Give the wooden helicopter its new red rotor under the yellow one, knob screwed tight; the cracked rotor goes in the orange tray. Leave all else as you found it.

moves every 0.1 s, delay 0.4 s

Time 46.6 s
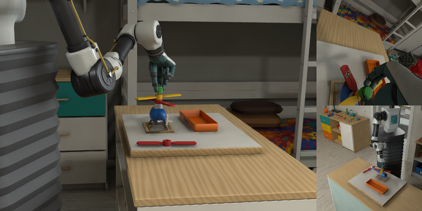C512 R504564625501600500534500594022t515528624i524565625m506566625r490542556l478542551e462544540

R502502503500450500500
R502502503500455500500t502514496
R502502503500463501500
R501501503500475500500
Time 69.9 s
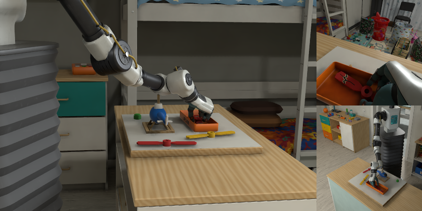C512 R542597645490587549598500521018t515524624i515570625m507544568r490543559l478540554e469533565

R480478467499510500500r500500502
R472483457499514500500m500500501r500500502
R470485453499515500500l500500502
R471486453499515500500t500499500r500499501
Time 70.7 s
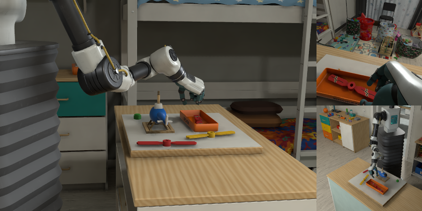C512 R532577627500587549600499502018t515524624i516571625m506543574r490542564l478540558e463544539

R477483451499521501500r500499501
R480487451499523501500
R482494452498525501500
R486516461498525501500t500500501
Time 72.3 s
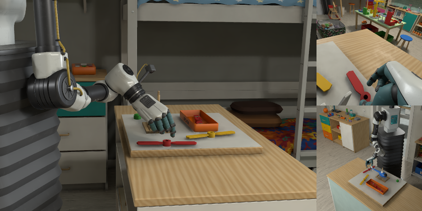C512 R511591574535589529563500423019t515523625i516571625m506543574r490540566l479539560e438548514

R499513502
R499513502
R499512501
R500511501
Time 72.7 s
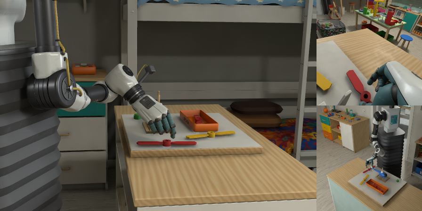C512 R511592574535589529564500423025t514519625i515574625m506544574r490540566l479539560e438548514

R500508501
hold
R499502501
hold
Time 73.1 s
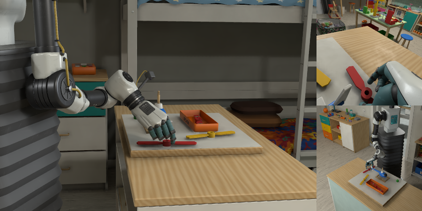C512 R511597574535589529564500423026t514519625i515576625m506544574r490540566l479539560e437548515

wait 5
Rt501513500i500490500
Rt501514500i500489500
Rt500513500i500488500
Rt500505500i500495500
Rt500504498i500496498
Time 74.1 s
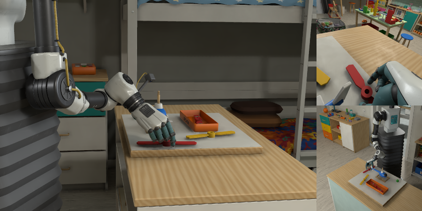C512 R511598574535589529564500423026t514519625i515576625m506544574r490540566l479539560e437548515

Rt501509496i501491497m500500497r500500498l500501498
Rt501515495i502486496r500500497l501500497
Rm500500497r500500497l501500497
R499496501i502486496m500500497r500500497l501500497
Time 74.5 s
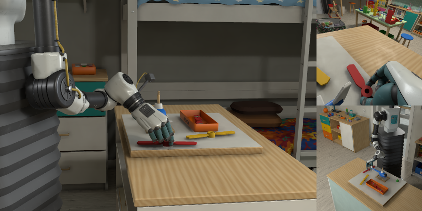C512 R511598574535589529564500423011t515530626i515567626m506544574r490540566l479539560e437548515

R499485501m500500497r500500497
R500471501m500500497r500500497l500500498
R500456502m500500497r500500497l500500498
R500446504500499500500
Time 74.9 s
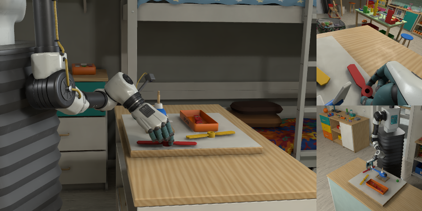C512 R511598574535589529564500423009t515531624i515566625m506544571r490540563l479539557e437548515

R499441510500495500500m500500497r500501497l500501498
R497446520500487500500
R496456534500477500500m500500497
R496468546500469500500m500501498r499501499l500501499
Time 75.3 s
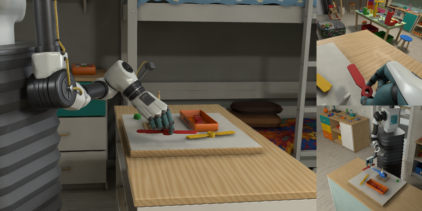C512 R511586574535589529564500423009t515531624i515566625m506544568r490540560l479539554e438548514

R496479552500464499500
R496487553500463499500
R495492553500463499500r500502499l500501499
R496494554500462500500
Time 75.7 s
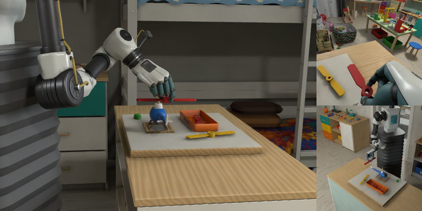C512 R510563581528589535577501436009t515531624i515566625m506544564r490541557l479540552e442548518

R496495554500462500500
R497500548501467500500
R497511536501476500500
R498520523500485500500
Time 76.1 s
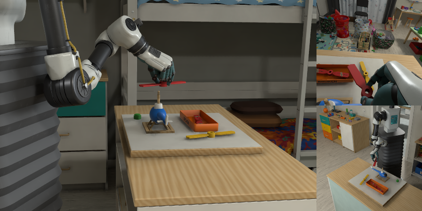C512 R507555603507589545599500485010t515531624i515566625m506545563r490542557l478541551e446549525

R500523511500493500500
R501519503
hold
R500504501
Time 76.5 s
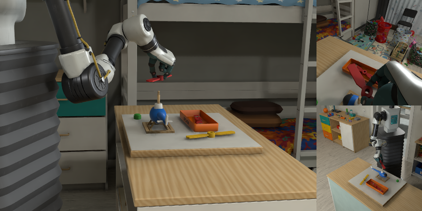C512 R504554623485589543595500532010t515531624i515566625m506545563r490543556l478542551e456547532

hold
hold
hold
R499504503500501499500
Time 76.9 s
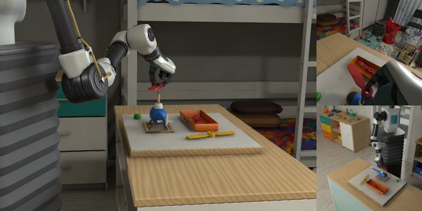C512 R504561625482589542592500538010t515531624i515566625m506545563r490543556l478542551e455547531

R499507503500500498500
R499509502
R500511502
R500511502
R500510502
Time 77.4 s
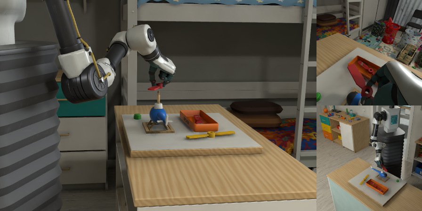C512 R504561625483589542593500538010t515531624i515566625m506545563r490543556l478542551e454547531

R500507502
hold
hold
hold
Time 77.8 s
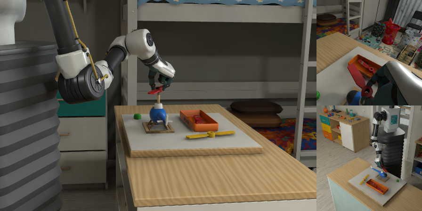C512 R504565625484589542592499538010t515531624i515566625m506545563r490543556l478542551e453547531

R500506501500501499500
R500512501
R500515501500501500500
R500516501
R500516502
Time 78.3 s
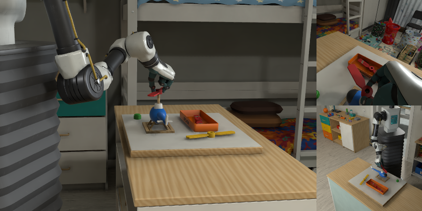C512 R504566625484589542592499538010t515531624i515566625m506545563r490543556l478542551e452547531

R500515502
R500510502
R500505501
hold
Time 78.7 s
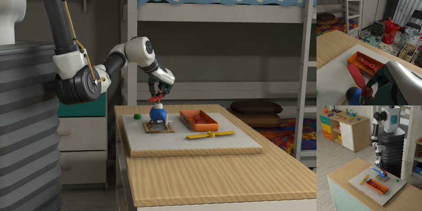C512 R504571625484589542593499537010t515531624i515566625m506545563r490543556l478542551e451548530

hold
Rt501510497i502489497
Rt500503499i500496499
Rt500499500i500501500
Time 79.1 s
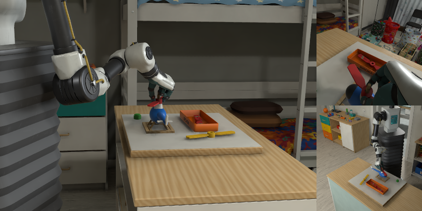C512 R504575625484589542593499537010t515531624i515566625m506545563r490543556l478542551e450548530

Rt500497500i500503500
Rt500496500i500505500
Rt500486500i500513500m500499505r500498503l500498504
Rt500489500i500509500m500498507r500497504l500499503
Rm500499507r500500505l501498506
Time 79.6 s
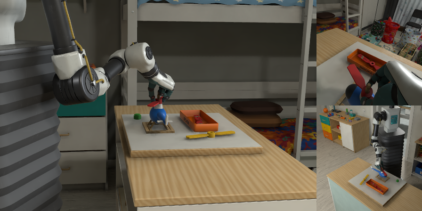C512 R504575625484589542593499537012t515529624i515566625m506545563r490543556l478542551e450548530

Rm500500506r500500503l501500503
Rr500500502l500500503
R500500502r500500502l500500502
R500491502m500500501r500500502
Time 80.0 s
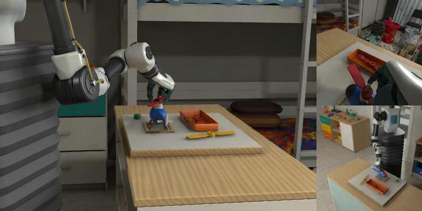C512 R504575625484589542593499537027t515518624i515577625m506543568r490541559l478540553e450548530

R500481502m500500501r500500502
R500473502r500500502l501500501
R501471501499499499500
R509479498495492497500
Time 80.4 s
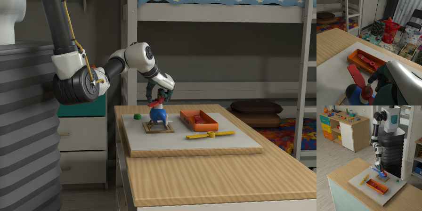C512 R504575625484589542593499537030t515516624i515578625m506543573r490541562l478540557e450548530

R518491495490483495500r500499501
R525506492487475493500l500499501
R528517490486471490500
R529522489486470487500
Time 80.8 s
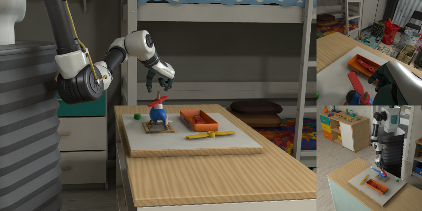C512 R504564625485589542593498538030t515516624i515578625m506543574r490541565l479540559e453547531

R529523488487470486500
R528524488489470484500
R527523487491470483500
R527524486493470482500
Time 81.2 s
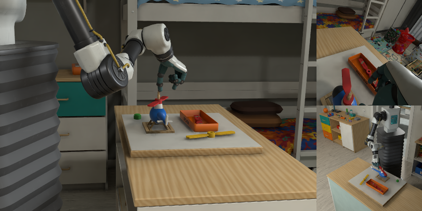C512 R513564620484596521575498567030t515516624i515578625m506543574r490540566l479539560e470540527

R528524485495469481500
R527524485497470481500
R527524485499470481500
R525524485501472482500
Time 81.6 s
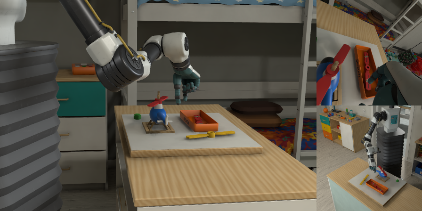C512 R526574614502600501538499593030t515516624i515578625m506543574r490540566l479539560e479535524

R523521486502474484500
R520518489503478486500
R516514492503483490500
R508510496502490494500
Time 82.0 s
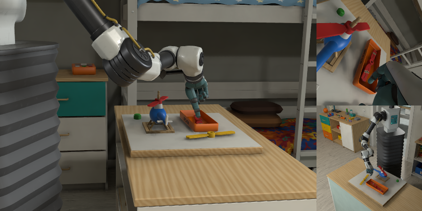C512 R539583607528596503493499600030t515516624i515578625m506543574r490540566l479539560e484530519

R503504500
hold
hold
hold
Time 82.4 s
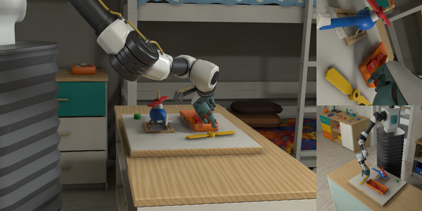C512 R548590602543588519461499592030t515516624i515578625m506543574r490540566l479539560e488526517

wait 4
R498510503t500501500i500499500
R498517503t500506500i500495500m500500499r500500499l500501499
R499519503t500502500i500498500m499500500r500500501
R500516502t500505499i500495499m500500499r500500499
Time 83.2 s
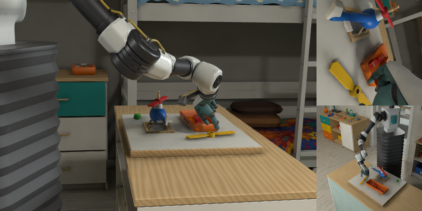C512 R549591601545587521458500591030t515516624i515578625m506543574r490540566l479539560e489526517

R499511501t500499500i500501500m500500501r500500501l501500501
R499505502
hold
hold
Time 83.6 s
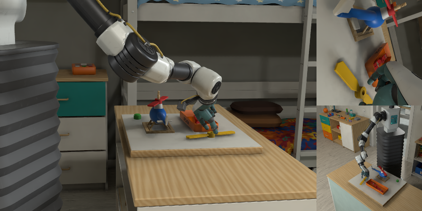C512 R548596602544587521458499591025t515519624i515575625m506543574r490540565l478539559e487528519

Rt500506500i500495500
Rt500512500i500489500
Rt500512500i500488500
Rt500510500i500489500
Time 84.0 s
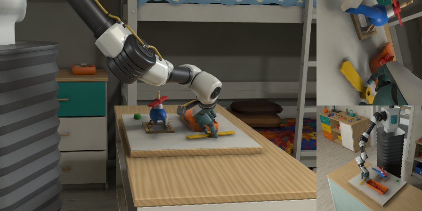C512 R548599601545587521458500591026t515519624i515575625m506543575r490540566l479539560e486529521

Rt500503499i500496499m500500499r500500499l500500499
Rt501508497i501492497m500500497r500500497l500500497
Rt502513495i503487495
Ri502488496m500500497r500500497l501500497
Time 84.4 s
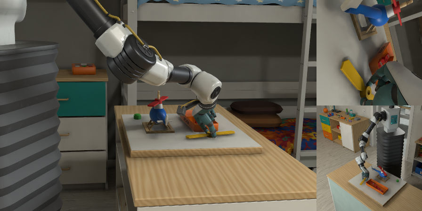C512 R548599601545587521458500591012t515528625i515566626m506543575r490540566l479539560e486529521

R500499502t502514496i502487496m500500497r500500497l501500498
R500490502m500500497r500500497l501500498
R499480502m500500497r500500497l500500498
R492467506500499500500
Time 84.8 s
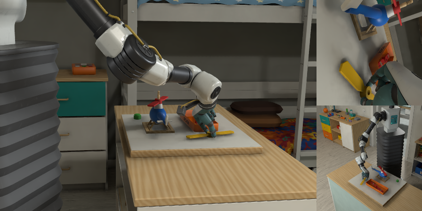C512 R548599601544587521458500591010t515529624i516565625m506543572r490540564l479539557e486529521

R484458511500497500500m500500497r500500497l500500498
R471459518500496500500
R461467524499495500500m500500497r500501498l500501498
R457471527500494500500
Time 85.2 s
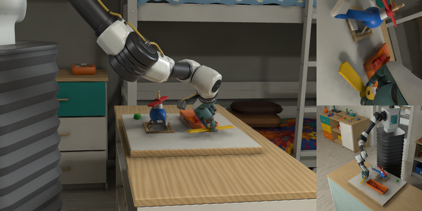C512 R548592601545587521458500591010t515529624i516565625m506544568r490540560l479540554e487527518

R456471528500494500500
R457472527500494500500m500501498r499501499l500501499
R457471527500494500500
R458472526500494500500
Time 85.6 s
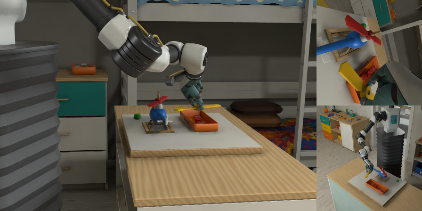C512 R535575609544587523453500588010t515529624i516565625m506544565r491540558l479540552e489524512

R460475525500495500500r500502499
R469489520500496500500
R480506514500497500500
R491516508
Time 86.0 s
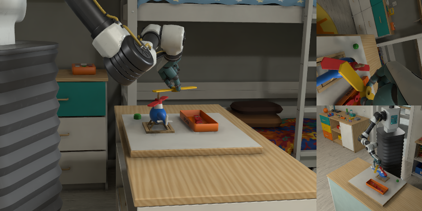C512 R516561619541587528445500583011t515529624i516565625m506545563r490541557l478541551e485529517

R498518504
R501512502
hold
hold
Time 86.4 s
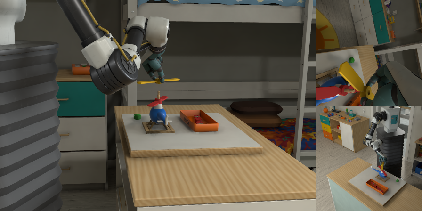C512 R503558625539587530440499580011t515529624i516565625m506545563r490543556l478541551e475538526

hold
hold
hold
R501502503
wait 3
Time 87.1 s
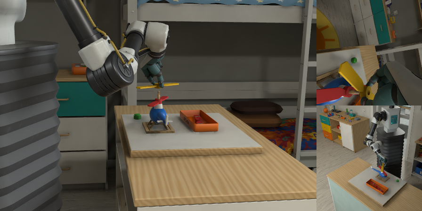C512 R503561625539587530440499580011t515529624i516565625m506545563r490543556l478541551e472539527

R501504502
R502507502501500500500
R502510502
R501510502
R500510502
R500511502
hold
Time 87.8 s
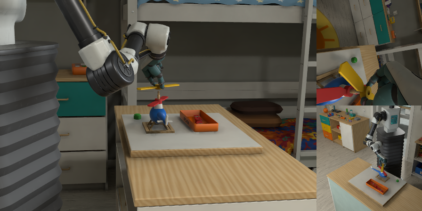C512 R504563625539587531439499580011t515529624i516565625m506545563r490543556l478541551e472539526

hold
hold
R500507503500500499500
R500512503
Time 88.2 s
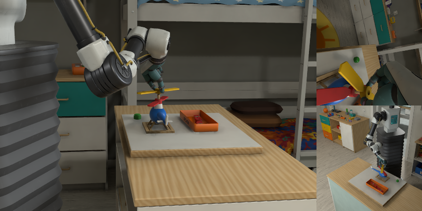C512 R504566625539587531439498580011t515529624i516565625m506545563r490543556l478541551e471540526

R500514502
R500514502
R500510502
hold
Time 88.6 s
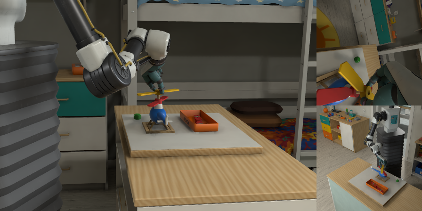C512 R504568625539587531439499579011t515529624i516565625m506545563r490543556l478541551e470540526

R500503502500500500500
hold
hold
Rt502511498i501491498
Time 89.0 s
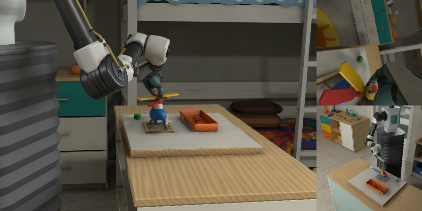C512 R504571625539586531439499579011t515529624i516565625m506545563r490543556l478541551e468541526

Rt501504499i500497499
R501503502t500499500i500501500
Rt500497500i500503500
Rt500495500i500505500
Rt500488500i500511500m500499505r500498503l500500503
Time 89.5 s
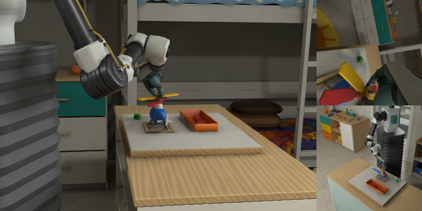C512 R504571625539587532439498579011t515529624i516565625m506545563r490543556l478541551e469541526

Rt501490500i500509500m500498507r500498506l500499503
Rt501494500m500498507r500500505l501498506
Rm500500506r500500502
Rm500501504r500500502l500500503
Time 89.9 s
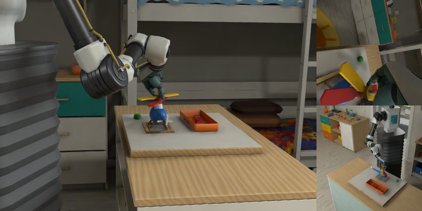C512 R504572625539587532439498579016t514526624i515568625m506545563r490543556l478541551e469541526

R500501502m500501503r500500502l500500502
R500495502r500500502l500500502
R500488502r500500502
R501481503
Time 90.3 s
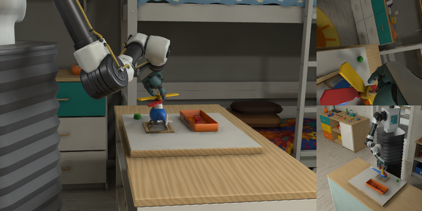C512 R504572625539587532439498579028t515517624i515577625m506542571r490542562l479539557e469541526

R500478503r500499501
R500480503r500499501
R500484504r500499501
R501491504
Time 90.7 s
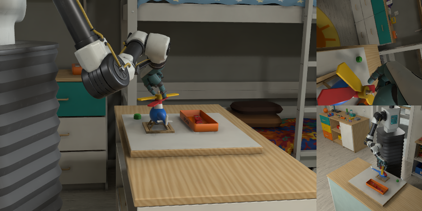C512 R504569625539587532439498579029t515516624i515577625m506543574r490541564l478539559e470541525

hold
hold
hold
Rt500499501i500502501m500500501
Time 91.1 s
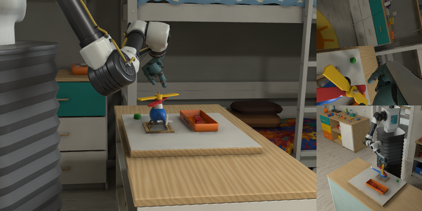C512 R504560625539587532439498579029t515516624i515577625m506543574r490540565l478539559e474538526

Rt500493502i501509502m499501512
Rt500483501i504517501m498514535
Rt500477499i507523499m499537546
Rt500479497i506516498m501557536
Ri505511498m502547516
Rm501528502
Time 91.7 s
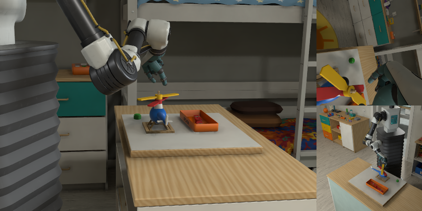C512 R504559625539587532439498579033t515514625i515581626m506543577r490540566l479539559e474538526

hold
hold
Rm500501500
R500502504t500508501i500494501m500495500
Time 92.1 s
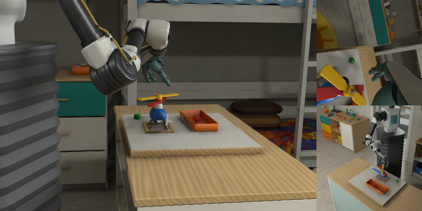C512 R504559625539587532439498579095t515490623i523603625m506596626r490540566l479539559e474538526

R496504511498503502500t500517501i500485501m500488500
R492505522496505505500t500516501i500485501m500488500
R485508537493509510500t500513500i500488500m500488500
R480510548490512514500t500514500i500488500m500488500
